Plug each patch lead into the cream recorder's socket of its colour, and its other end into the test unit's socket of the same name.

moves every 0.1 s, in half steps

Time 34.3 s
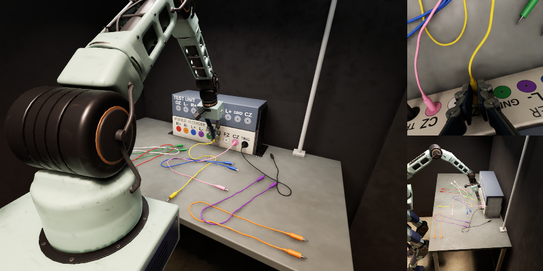C523 R513594471516594530412500548011e478475384

hold
R502500502
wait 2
R505500507
R508498512502500498500
R509498516
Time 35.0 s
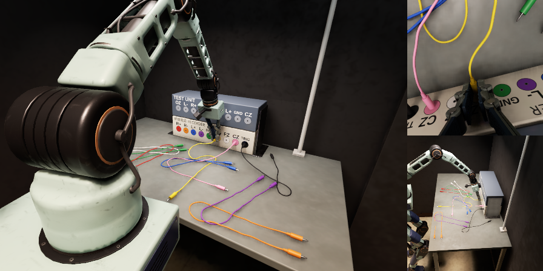C523 R513594472516594530412500548011e479476384

R510496519505500497500
R513496523507500497500
R513494523507500497500
hold
R512494521
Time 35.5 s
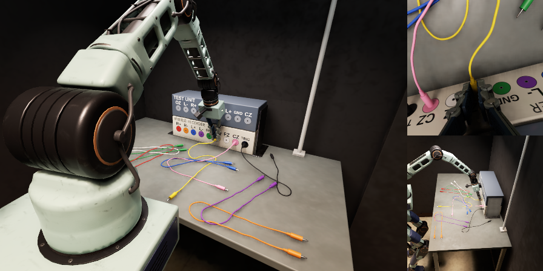C523 R514594473516594530412500548011e479477385

R509496514505500497500
R504498509504500499500
R502498502502500498500
R500500498
R498500498500500500500
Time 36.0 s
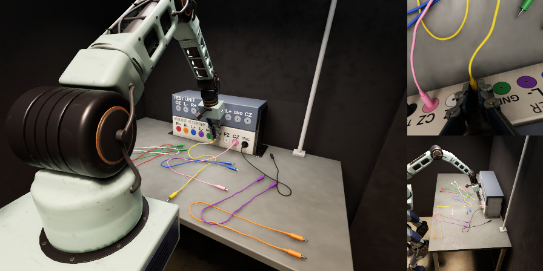C523 R514594473517594530412500548011e479476384

hold
hold
R498500498500500500515
hold
hold
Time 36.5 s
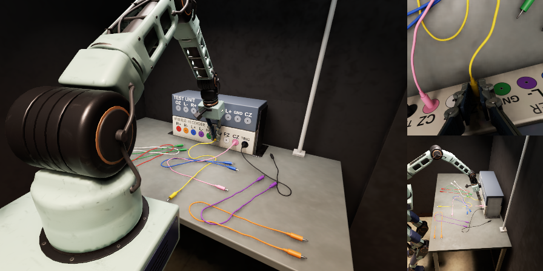C523 R514594472517594530412500548020e479476384

hold
R500496500
R497478493
R489460485500504500500
R462452479500518500500
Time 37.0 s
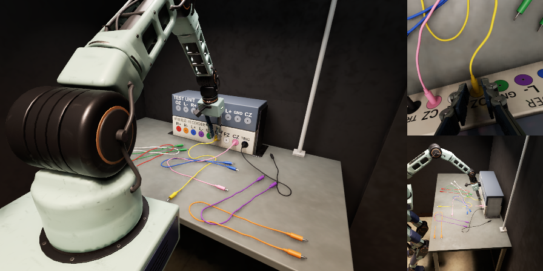C523 R513589471517594530413500549026e477472382

R430462476500534500500
R404486480500552500500
R391508483500564500500
R388520487498566498500
R398518489498560498500
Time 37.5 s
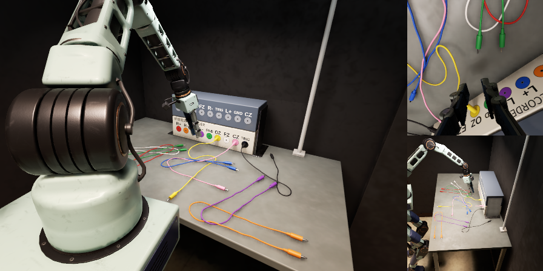C523 R487587466529594519446500584026e448471382

R424512493500546500500
R448510494500532500500
R474506496500516500500
hold
hold
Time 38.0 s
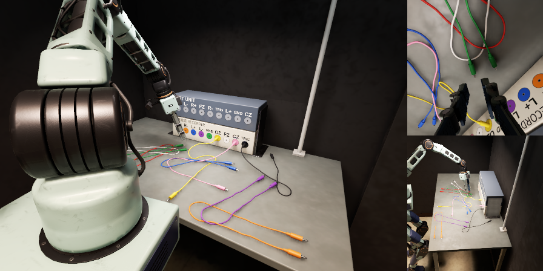C523 R475589464533594511468500595026e437477383

hold
R498518500
R498534500500502500500
R498548500
R498552500500502500500
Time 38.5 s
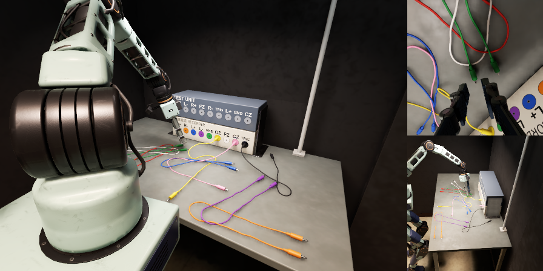C523 R475595464533594511469500595026e436480385

R498550498500502500500
R500540500
R500526502
R500518500
R500510500
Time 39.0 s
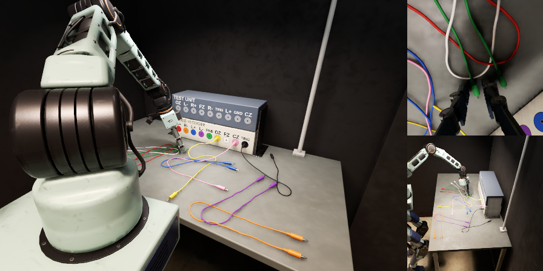C523 R474605464533594510470500595025e436486388

hold
hold
R500506500498500500490
R500506500498500500490
R500506498500500500474
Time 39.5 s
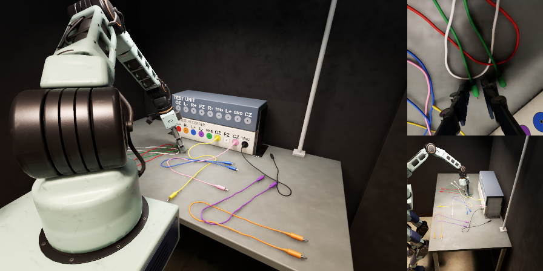C523 R474605464533594511470500595025e436486388

hold
hold
hold
hold
hold
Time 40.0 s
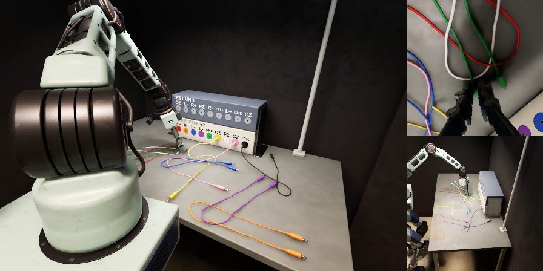C523 R474605464533594511470499595011e436486388

hold
hold
R504484499
R510462500
R523438505500490500500
R538430506498474500500
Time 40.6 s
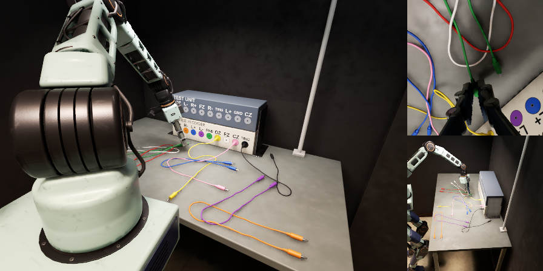C523 R478595465532594513464500593011e437481386

R552448504498454502500
R561474504500440502500
R567486505500432500500
R562490508500432500500
R554504514500444502500
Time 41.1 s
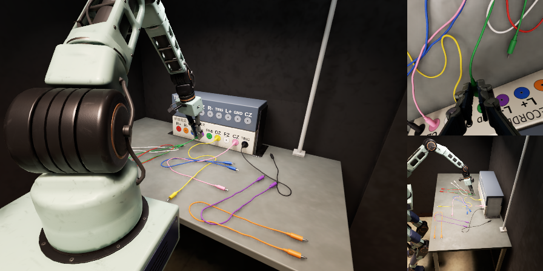C523 R494589466521594528420500559011e459469381

R546516525500462502500
R531524527500480500500
R517522524
R507514514
hold
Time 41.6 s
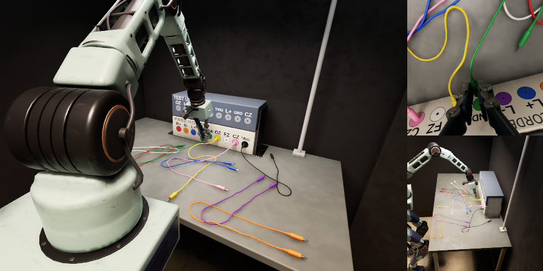C523 R501594472517594530413500548011e471473384

hold
hold
hold
hold
R505502505500498500500
R508502512
